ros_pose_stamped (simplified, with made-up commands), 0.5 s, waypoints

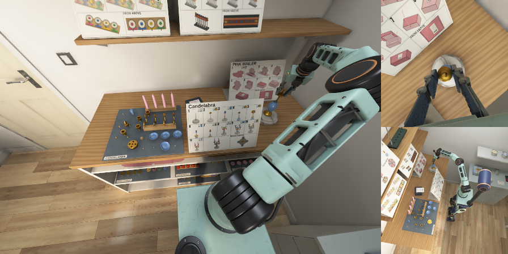R 560 -501 224, 30 -17 -94, -47 -88 1, 34. Base. Head -7 53. Camera -6 126 713, 60 -7 -80, -11 -99 0
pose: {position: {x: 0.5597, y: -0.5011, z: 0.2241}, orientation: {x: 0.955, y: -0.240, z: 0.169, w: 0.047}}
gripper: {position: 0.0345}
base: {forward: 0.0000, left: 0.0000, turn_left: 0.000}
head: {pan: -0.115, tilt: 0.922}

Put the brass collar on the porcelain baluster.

pose: {position: {x: 0.5600, y: -0.5005, z: 0.1773}, orientation: {x: 0.955, y: -0.240, z: 0.169, w: 0.047}}
gripper: {position: 0.0497}
base: {forward: 0.0000, left: -0.0002, turn_left: 0.000}
